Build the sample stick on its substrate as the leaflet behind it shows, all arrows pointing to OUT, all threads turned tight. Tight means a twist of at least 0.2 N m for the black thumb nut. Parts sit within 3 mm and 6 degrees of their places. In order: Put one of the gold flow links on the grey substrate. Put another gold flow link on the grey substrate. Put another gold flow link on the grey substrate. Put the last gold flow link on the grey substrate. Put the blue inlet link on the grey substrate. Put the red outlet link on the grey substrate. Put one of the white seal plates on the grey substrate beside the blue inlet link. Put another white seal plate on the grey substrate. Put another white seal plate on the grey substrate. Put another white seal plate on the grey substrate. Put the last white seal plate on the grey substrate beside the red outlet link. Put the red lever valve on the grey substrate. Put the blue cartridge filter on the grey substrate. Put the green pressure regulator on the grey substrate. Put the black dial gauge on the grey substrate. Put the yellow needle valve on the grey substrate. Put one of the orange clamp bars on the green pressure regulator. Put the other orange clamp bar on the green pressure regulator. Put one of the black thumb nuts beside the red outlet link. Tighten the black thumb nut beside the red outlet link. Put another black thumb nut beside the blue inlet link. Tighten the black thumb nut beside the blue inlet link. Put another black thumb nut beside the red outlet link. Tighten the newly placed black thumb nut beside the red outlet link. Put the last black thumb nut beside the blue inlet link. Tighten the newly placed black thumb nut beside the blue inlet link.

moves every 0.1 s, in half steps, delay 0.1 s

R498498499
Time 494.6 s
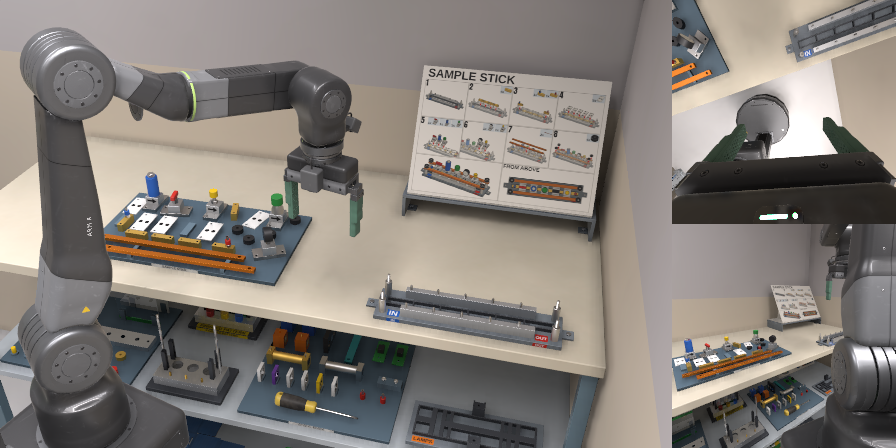C533 R490670510500600500587500450110e408588475

B502496505
B507485516
B515471530
B521459542
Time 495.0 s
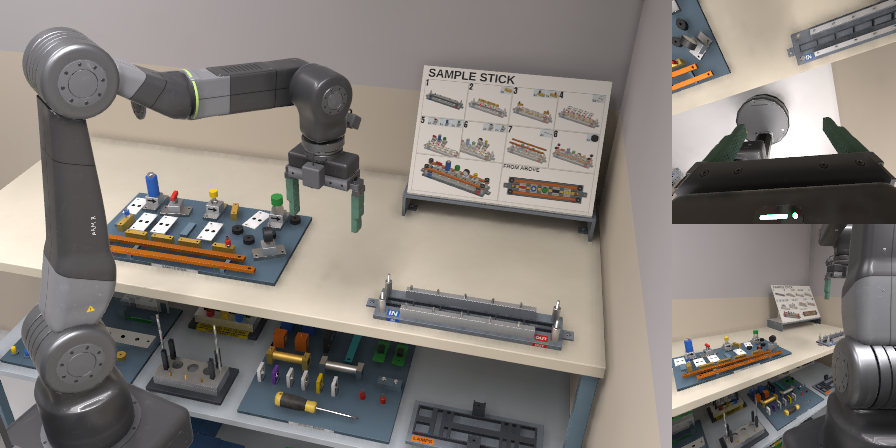C533 R492670513500600500588500453110e410588475

R506504501 B525453550
B525452552
B523457547
B518465538
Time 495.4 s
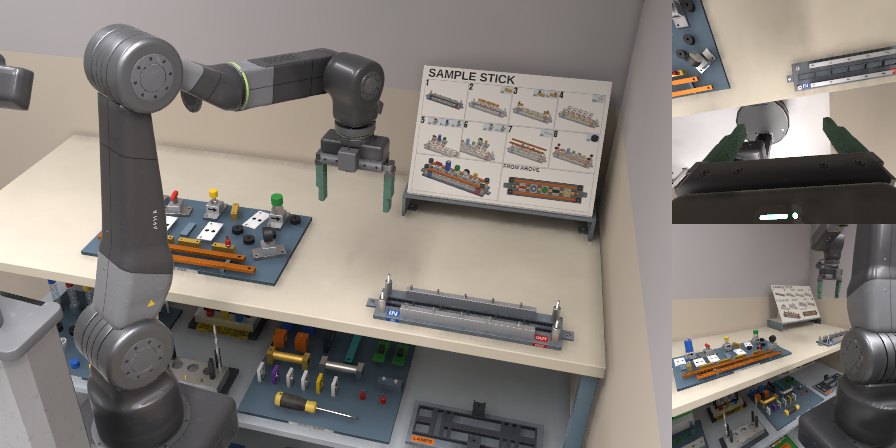C533 R507670531500600500595500469110e432588481

B512477525
B505491511
hold
hold
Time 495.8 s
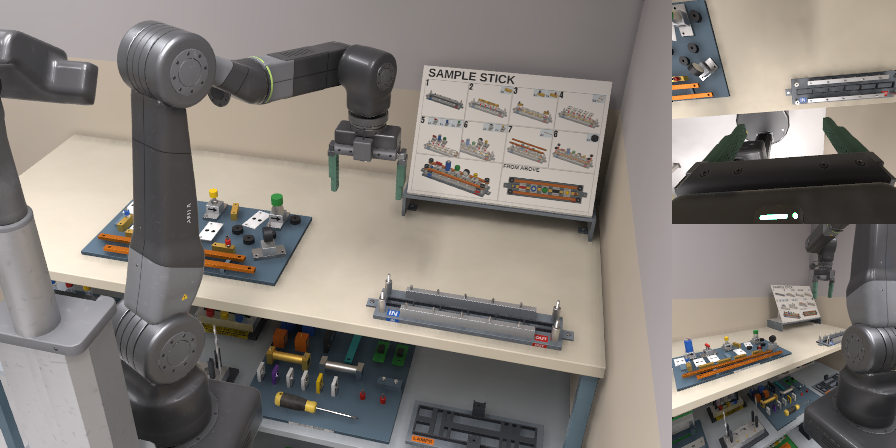C533 R509670537500600500596500473110e438588482

hold
hold
hold
hold
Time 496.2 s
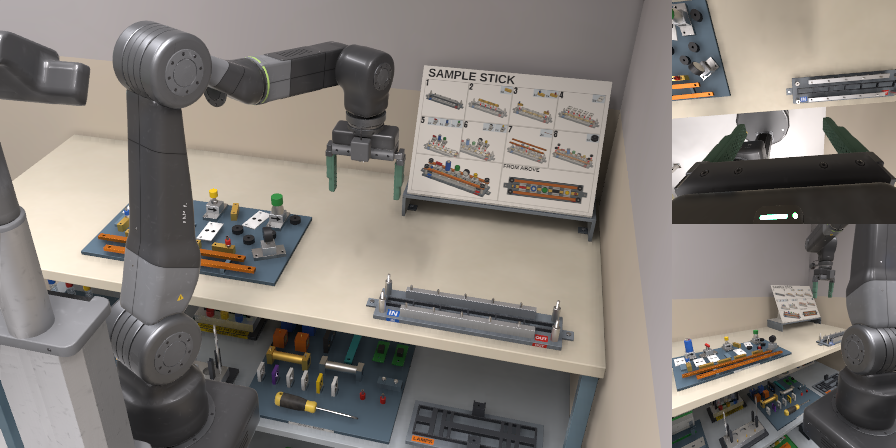C533 R509670536500600500596500473110e437588483

hold
R483502506500500500460
R465506516500500500460
R442510526500500500460
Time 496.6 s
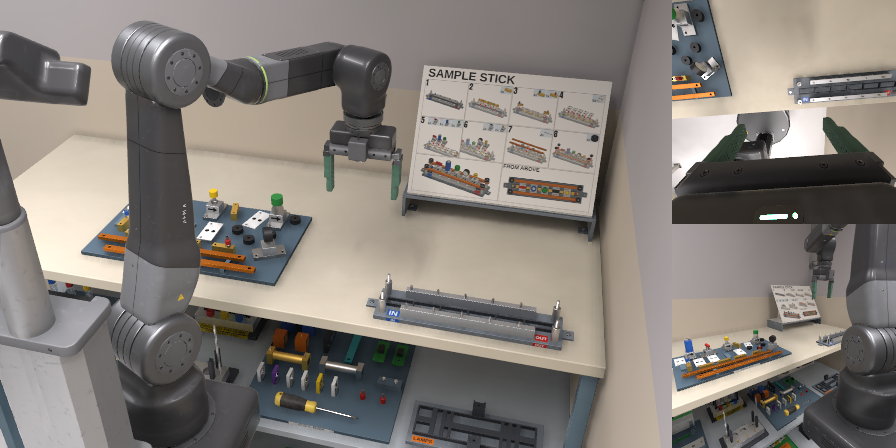C533 R505671538500600500596500473109e436587482

R423514535500500500460
R413516541500500500468
R409516543
R408516545
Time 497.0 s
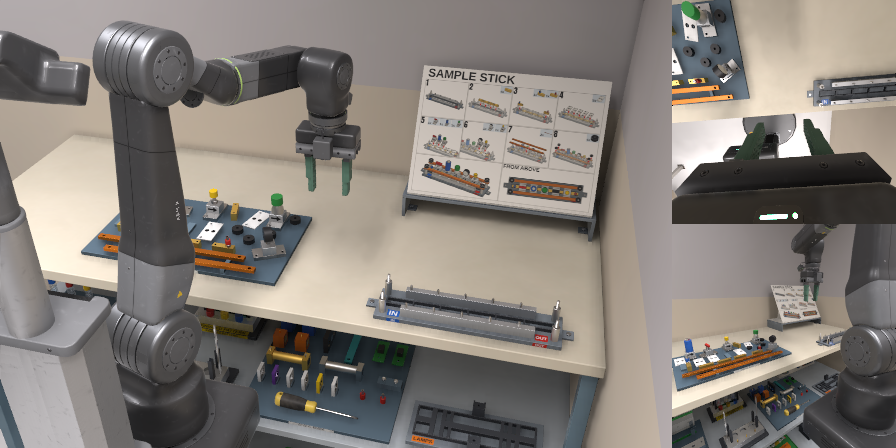C533 R490674546500600499596500473055e432587481

R406518544
R407518542
R409518543502500501500
R409518543
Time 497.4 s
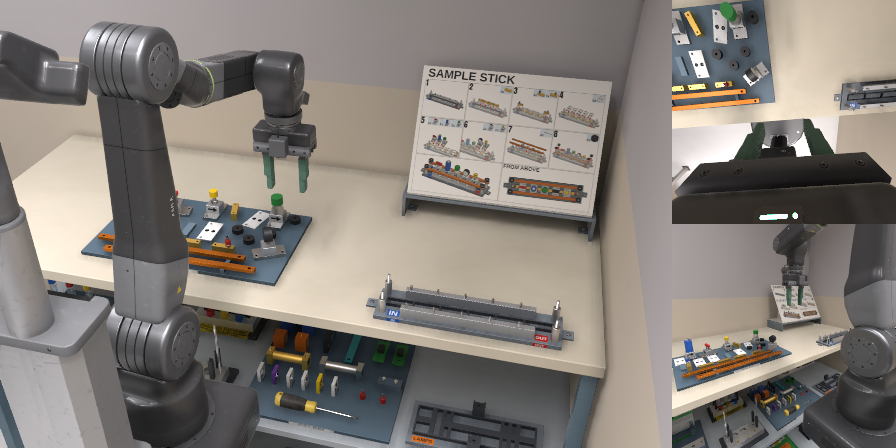C533 R467679557500600500596500473055e426586481

R409518543
R408518545
R408518545
R411518544
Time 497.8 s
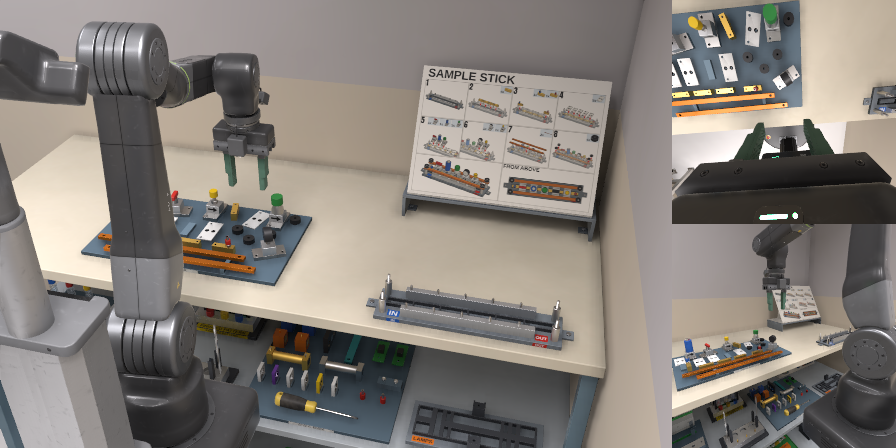C533 R449682566500600500596500473055e424587484

R411518544
R409520543
R409522543
R414522542
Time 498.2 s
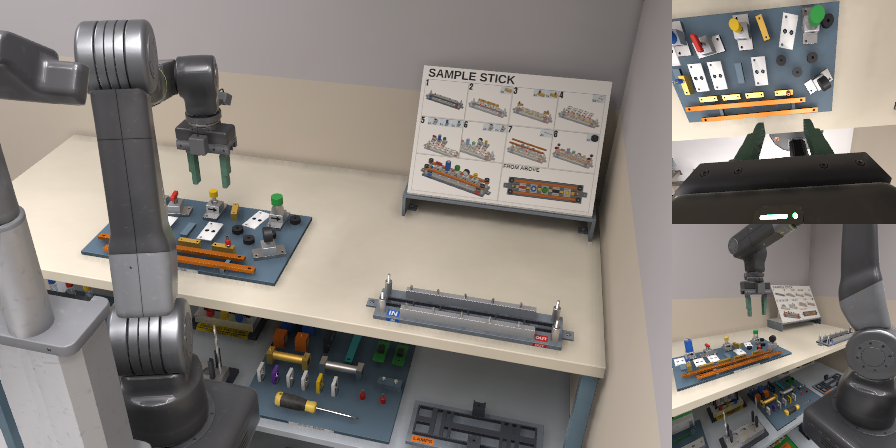C533 R426687577500600500596500473055e419589494

R422520537
R441520528
R464516518
R484508507
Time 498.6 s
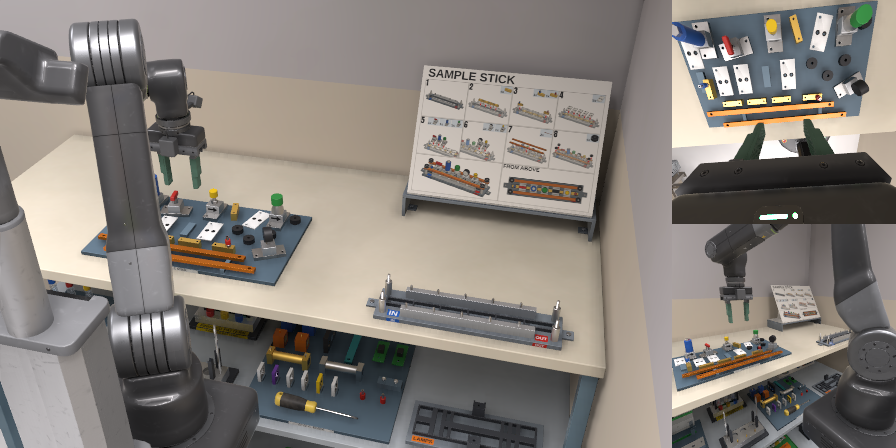C533 R414692584500600500596500473055e415591500

hold
hold
R501498498
hold
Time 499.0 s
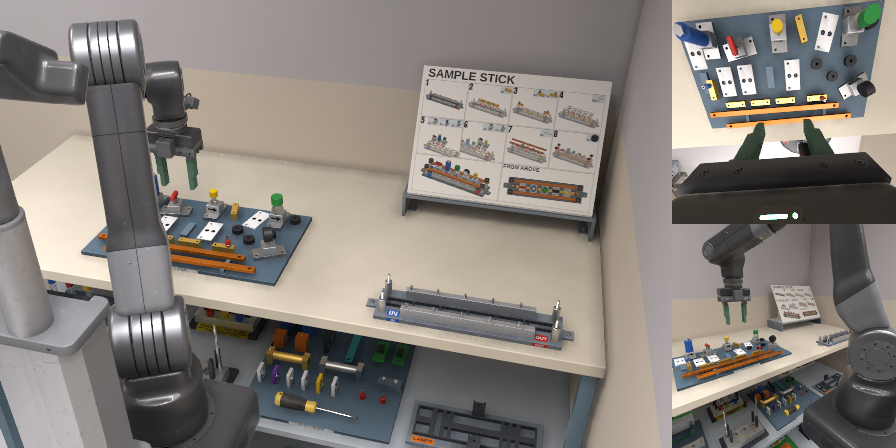C533 R412692584500600500596500473055e414592502

hold
hold
R502498497
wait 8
R501518498
R501540498
R504568498
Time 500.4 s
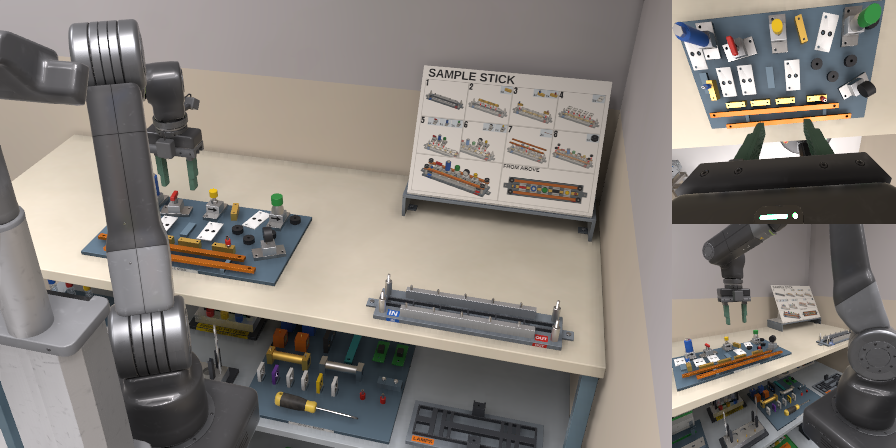C533 R412695584500600500596500473055e413592504

R504588498
R503598499
R503596499
R504574498
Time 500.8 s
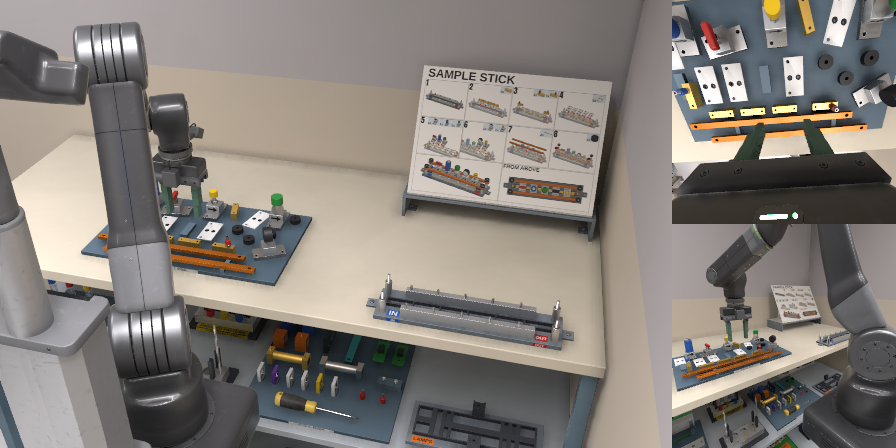C533 R413715584500600500596500473055e411598515

R502548497
R502522497
hold
R501498498500502500500
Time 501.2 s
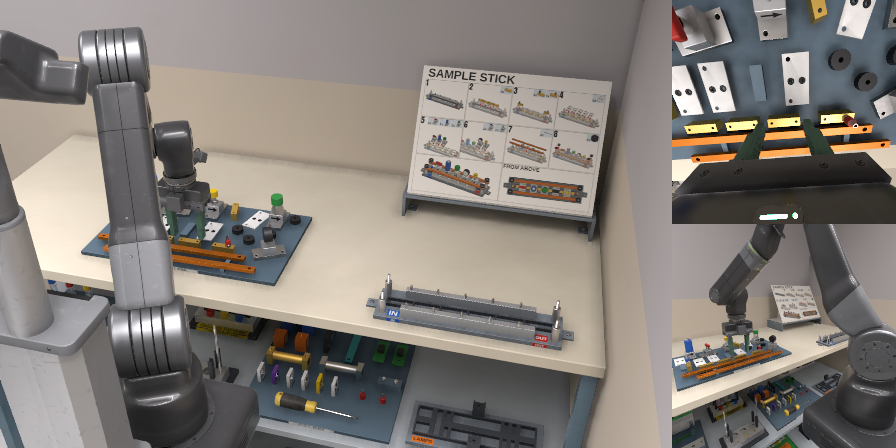C533 R413724584500600500596500473055e411600519

hold
hold
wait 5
R499508497
R499516497
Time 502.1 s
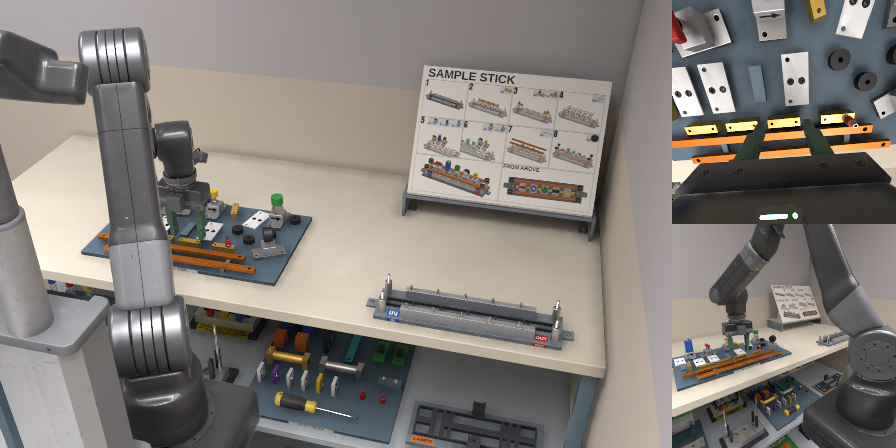C533 R413724584500600500596500472055e410600520

R501518498
R501514498
R502510497
R500508496
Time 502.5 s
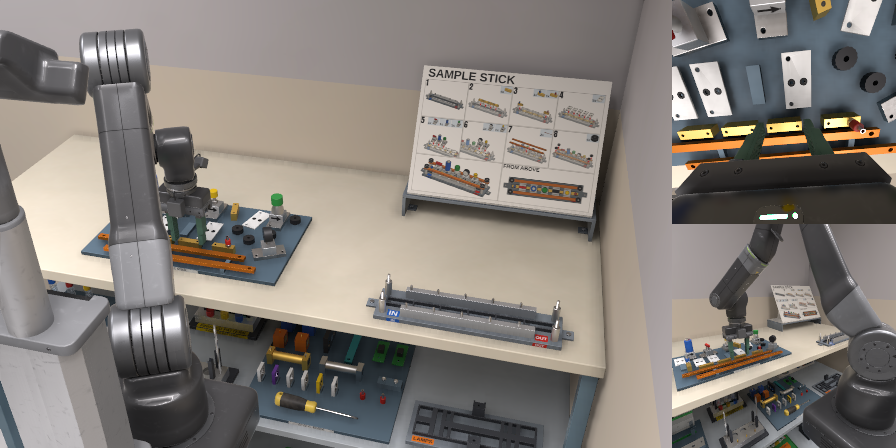C533 R413728584500600500596500472055e410602522

R501504498
hold
R501500498
R499500497500500500483
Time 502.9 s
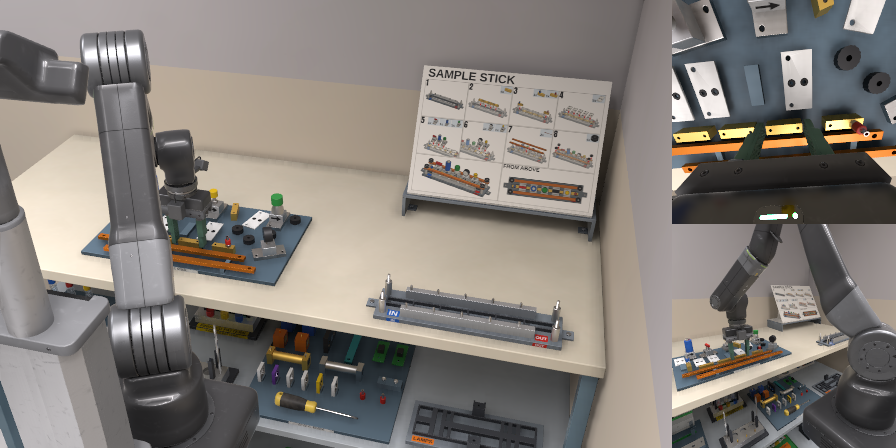C533 R413729584500600500596500472055e410602522

hold
R501498498
hold
hold
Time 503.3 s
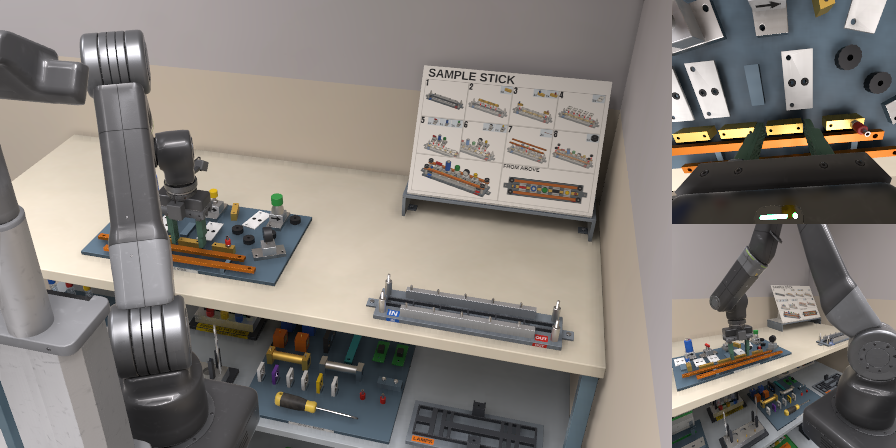C533 R413729584500600500596500472049e410602522

hold
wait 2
R501480498
R502460497
R515442490
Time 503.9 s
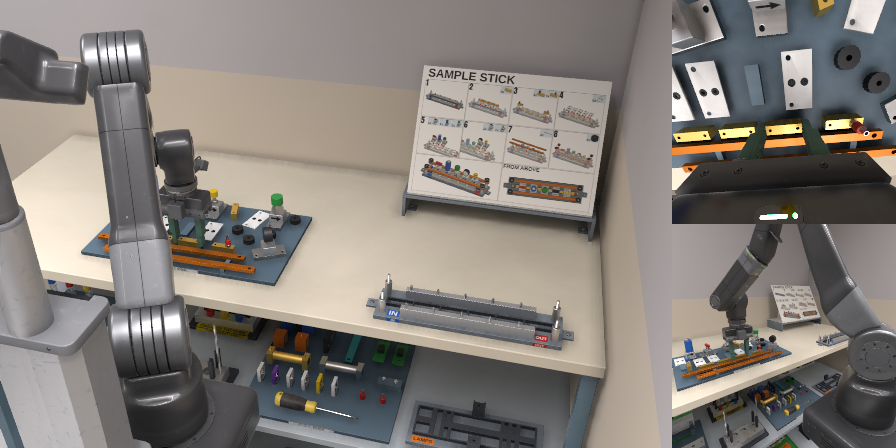C533 R413727584500600500596500472049e410600520

R533432485
R560438473
R586450461
R606464452
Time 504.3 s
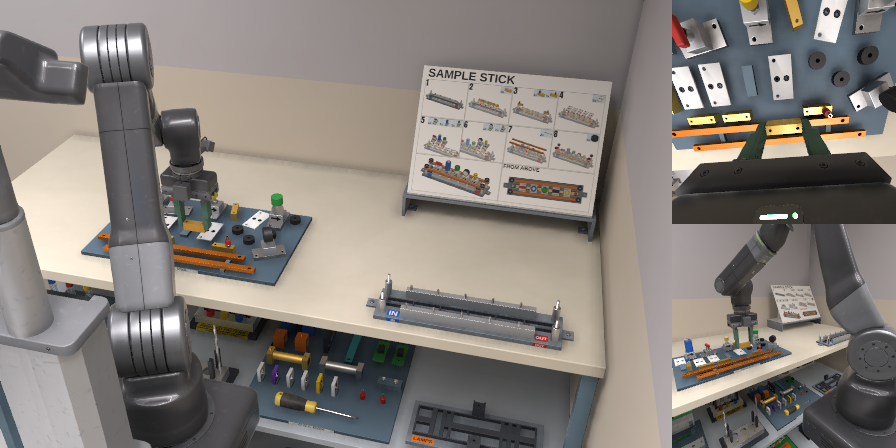C533 R423714580500600500596500472049e417594509

R612478448
R615488448
R617494449
R616498446
